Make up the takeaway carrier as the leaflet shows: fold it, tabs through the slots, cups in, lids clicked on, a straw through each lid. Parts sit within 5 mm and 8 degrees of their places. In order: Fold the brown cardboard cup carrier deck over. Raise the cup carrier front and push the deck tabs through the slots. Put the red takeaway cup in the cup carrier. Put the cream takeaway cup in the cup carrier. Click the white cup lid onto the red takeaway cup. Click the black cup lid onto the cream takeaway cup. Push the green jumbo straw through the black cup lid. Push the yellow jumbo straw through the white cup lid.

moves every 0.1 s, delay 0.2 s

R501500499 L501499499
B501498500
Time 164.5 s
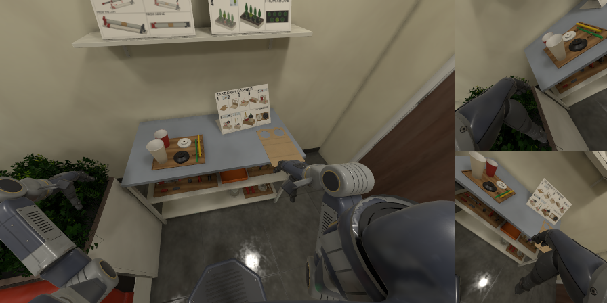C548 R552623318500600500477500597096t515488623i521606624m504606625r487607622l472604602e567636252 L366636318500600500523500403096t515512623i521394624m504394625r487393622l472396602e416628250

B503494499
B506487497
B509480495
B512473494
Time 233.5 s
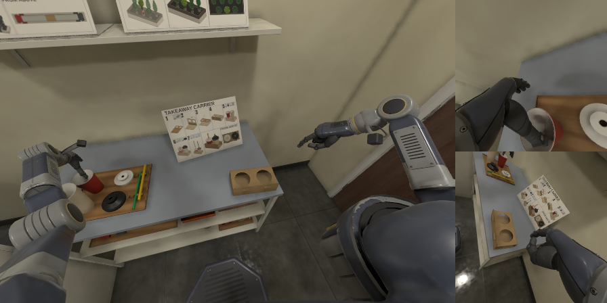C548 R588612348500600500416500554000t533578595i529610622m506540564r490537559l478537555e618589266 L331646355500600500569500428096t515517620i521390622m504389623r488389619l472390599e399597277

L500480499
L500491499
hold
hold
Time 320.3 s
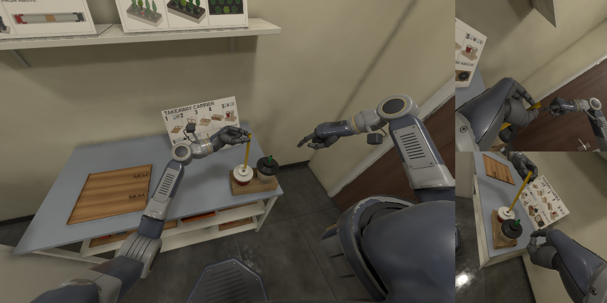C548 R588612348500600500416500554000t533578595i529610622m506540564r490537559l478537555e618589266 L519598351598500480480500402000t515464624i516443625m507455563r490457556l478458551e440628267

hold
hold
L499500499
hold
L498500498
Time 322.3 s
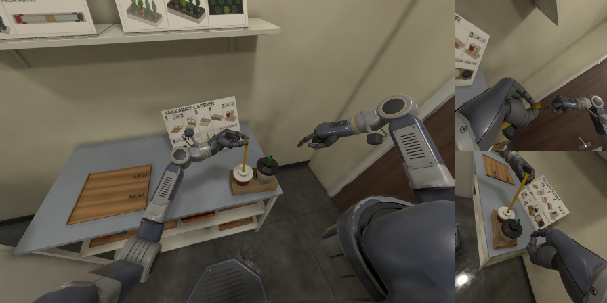C548 R588612348500600500416500554000t533578595i529610622m506540564r490537559l478537555e618589266 L517602351598500480480500402000t515464624i516443625m507455563r490457556l478458551e440629264

L498500499
L497502498
L497503498
L498504499
L499504499
L499504498
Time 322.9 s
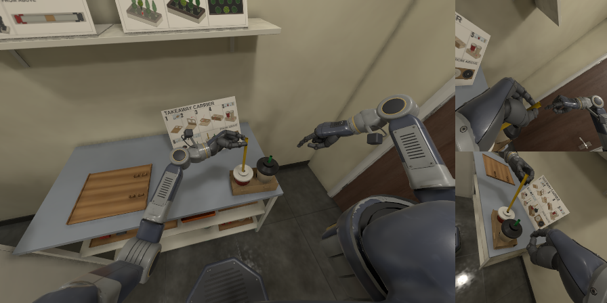C548 R588612348500600500416500554000t533578595i529610622m506540564r490537559l478537555e618589266 L516603351598500480480500402000t515464624i516443625m507455563r490457556l478458551e440630264

hold
hold
hold
L500514500500500501500
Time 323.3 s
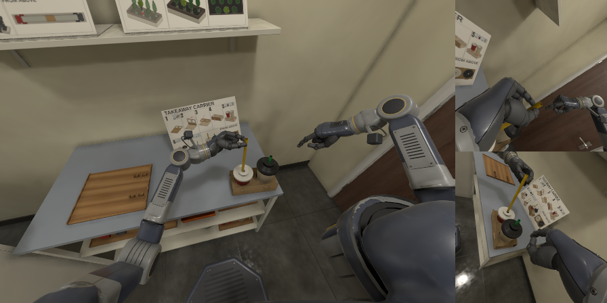C548 R588612348500600500416500554000t533578595i529610622m506540564r490537559l478537555e618589266 L516604351598499480480500402000t517464624i516443624m507455563r490457556l478458551e440630264

L501528500
L501537499
L501538499500500501500
L500539499499500501500t498503502i499495503m500501511r500503510l501503509
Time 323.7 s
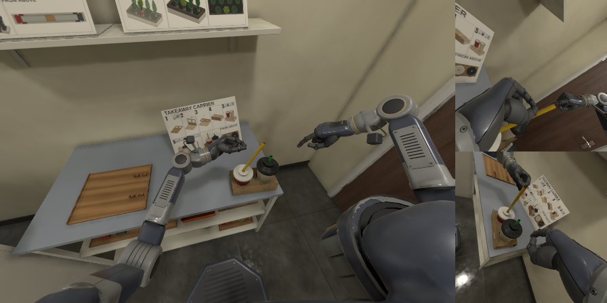C548 R588612348500600500416500554000t533578595i529610622m506540564r490537559l478537555e618589266 L517614351598500480480500402000t517459622i517448623m507455563r490457556l478458551e441631261

L500524499t498502501i499496502
L500508498t498504502i499495502
Lt500499500i500502500
Lt500503500i500497500
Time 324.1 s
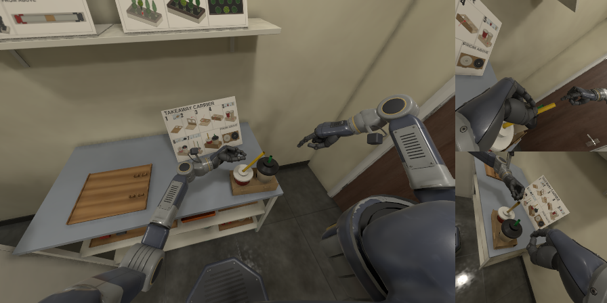C548 R588612348500600500416500554000t533578595i529610622m506540564r490537559l478537555e618589266 L517625351598501480480499402000t515462624i516444625m507456573r490460565l479461559e442632260

L499497499t500511500i499489500
L499496499t500514500i499486500
L499495499
L499494499
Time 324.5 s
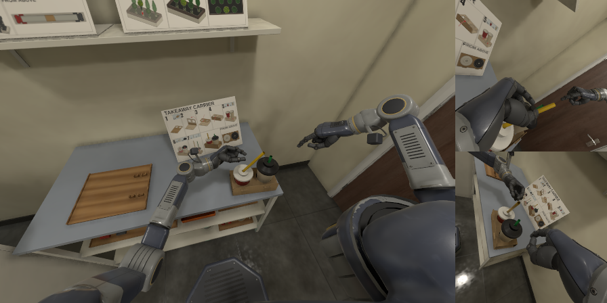C548 R588612348500600500416500554000t533578595i529610622m506540564r490537559l478537555e618589266 L517624351598501480480499402011t515471624i515435625m507456574r490460566l479461560e442632260

hold
L500498498
hold
hold
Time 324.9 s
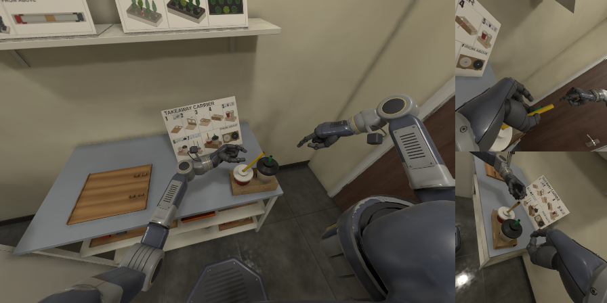C548 R588612348500600500416500554000t533578595i529610622m506540564r490537559l478537555e618589266 L517623351598501480480499402017t515476624i515431625m507456574r490460566l479461560e442632260

L498496500501500504500
L498493501502500509500
L504489500502500514500
L512487499502500517500
L516486499503500519500
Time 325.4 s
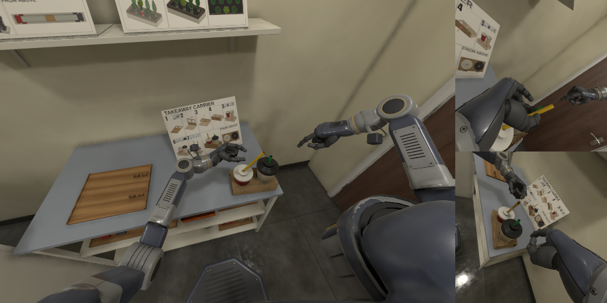C548 R588612348500600500416500554000t533578595i529610622m506540564r490537559l478537555e618589266 L517622351597510480480499402018t515476624i515430625m507456574r490460566l479461560e440630262

L517486498503500519500
L514489498502500515500
L510492498502500510500
L507497498501500506500
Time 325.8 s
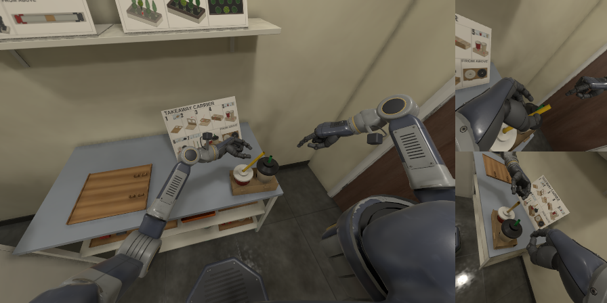C548 R588612348500600500416500554000t533578595i529610622m506540564r490537559l478537555e618589266 L524617351591537481480497402018t515476624i515430625m507456574r490460566l479461560e439626270

L507501497
L508504497
L509505496
L510505496
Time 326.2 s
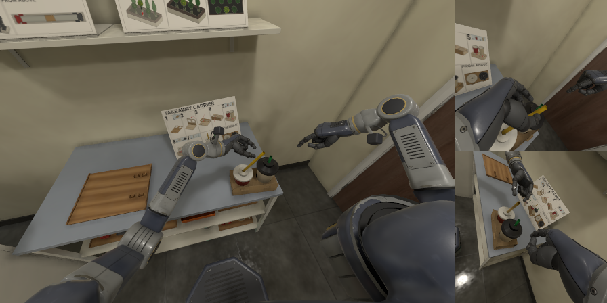C548 R587612348500600500416500554000t533578595i529610622m506540564r490537559l478537555e618589266 L528617351588544481480496402018t515476624i515430625m507456574r490460566l479461560e440625272

L511504496
L509503497
L505503498
L502501498
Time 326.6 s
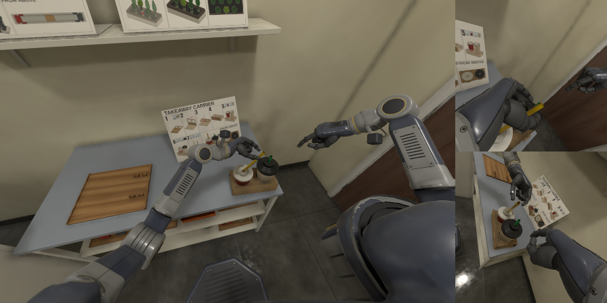C548 R587612348500600500416500554000t533578595i529610622m506540564r490537559l478537555e618589266 L532619350588544481480496402018t515476624i515430625m507456574r490460566l479461560e442625272

hold
hold
hold
Lt500496500i500504500
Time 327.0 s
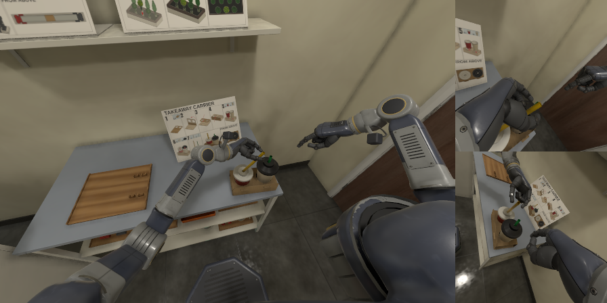C548 R587612348500600500416500554000t533578595i529610622m506540564r490537559l478537555e618589266 L533620350588544481480496402018t515476624i515430625m507456574r490460566l479461560e442625272

hold
Lt500496500i500504500
Lt500497500i500505500
Lt500497500
Lt500497500i500505500
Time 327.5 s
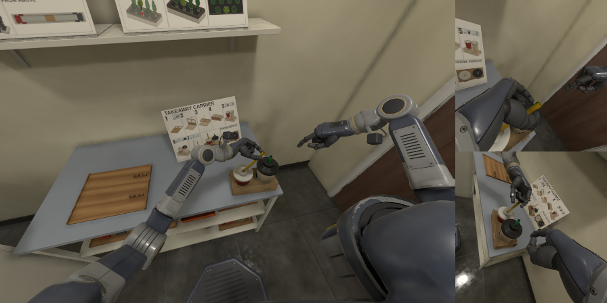C548 R587612348500600500416500554000t533578595i529610622m506540564r490537559l478537555e618589266 L533620350588544481480496402010t515471624i515435625m507456574r490460566l479461560e442625272

Lt500497500i501505500
Lt500497500i501505500
Lt500497500
Lt500497500i500502500
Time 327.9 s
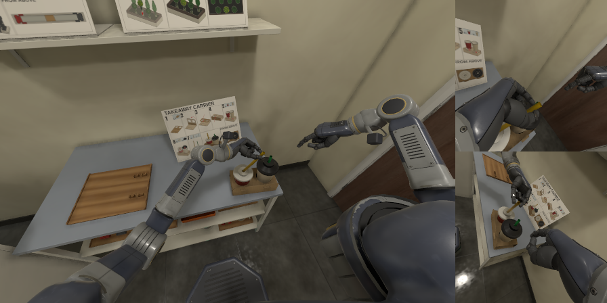C548 R587612348500600500416500554000t533578595i529610622m506540564r490537559l478537555e618589266 L533620350588544481480496402004t515468624i516442626m507456574r490460566l479461560e442625272

Lt500501500
Lt500496499i501506498l500500499
Lt501491497i502511496m500500497r500500497l500500497
Lt501487496i502512495l501500497
L496499499500500497500m500500497r500500497
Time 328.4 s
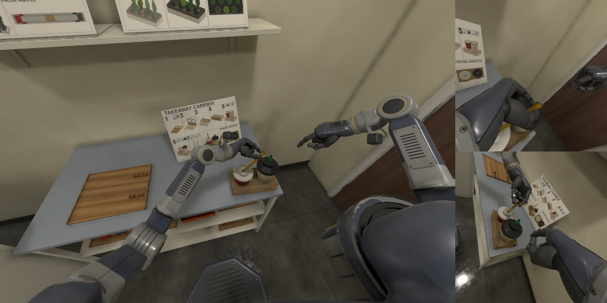C548 R587612348500600500416500554000t533578595i529610622m506540564r490537559l478537555e618589266 L533620350588544481480496402002t515467624i516444625m507456574r490460566l479461559e442625272

L491497500500500492500m500500497r500500497l501499497
L485496500499500488500i501510496m500500497
L479496500498500484500m500500497r500500497l500500498
L476497501498500481500m500500497r500500497l500500498
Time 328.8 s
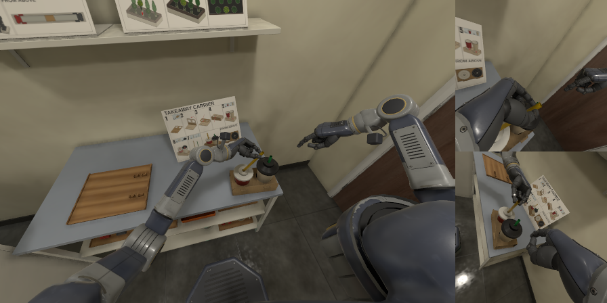C548 R587612348500600500416500554000t533578595i529610622m506540564r490537559l478537555e617589266 L531619350591537481480498402001t515466624i517445625m507456569r490460561l479460555e442627269

L476498502498500480500
L479499502498500483500m500500497r500499498l500499498
L484500501498500487500
L490500500499500491500
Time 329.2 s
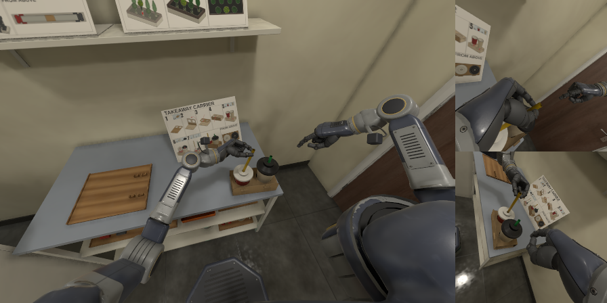C548 R587612348500600500416500554000t533578595i529610622m506540564r490537559l478537555e618589266 L522617351597510480480499402001t515466624i516445625m507456566r491460558l479460553e442630263

Lm500499498r499499499l500499499
L498500498
hold
Lr500498499
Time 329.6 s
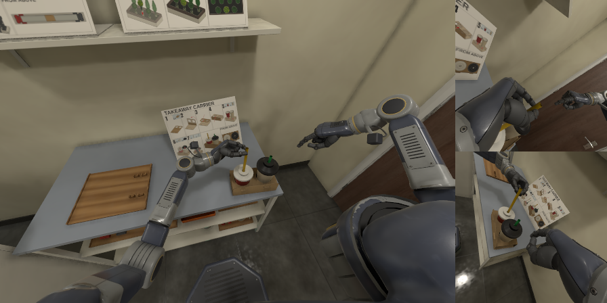C548 R588612348500600500416500554000t533578595i529610622m506540564r490537559l478537555e618589266 L518617352598500480480500402001t515466624i516445625m507455563r490459557l479459551e442631262

hold
hold
L500501499499500499500
L499504500498500499500
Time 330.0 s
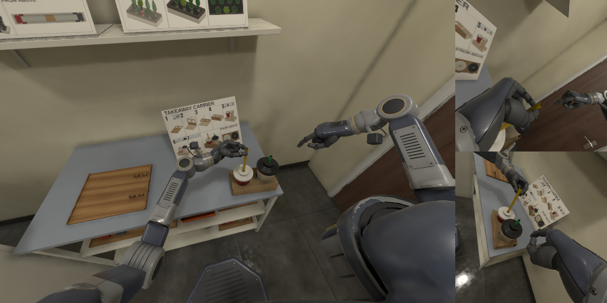C548 R587612348500600500416500554000t533578595i529610622m506540564r490537559l478537555e618589266 L518617352598500480480500402001t515466624i516445625m507455563r490457556l478459551e442631262

L499512499
L499520499
L499528499
L499531499
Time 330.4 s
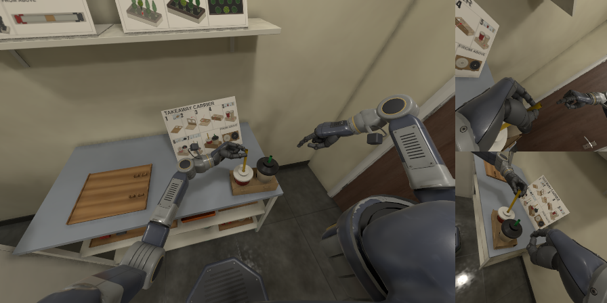C548 R587612348500600500416500554000t533578595i529610622m506540564r490537559l478537555e618589266 L518622352598499480480498402001t515466624i516445625m507455563r490457556l478459551e443631261

L499526498
L500517498
L500508499
L499502499
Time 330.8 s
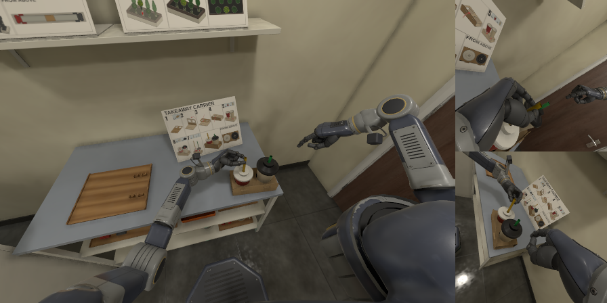C548 R587612348500600500416500554000t533578595i529610622m506540564r490537559l478537555e618589266 L518633352598499480480498402001t515466624i516445625m507455563r490457556l478459551e444631261

hold
hold
L499501499t501491497i501507498
Lt500497499i500502499
Lt500501500i500499500
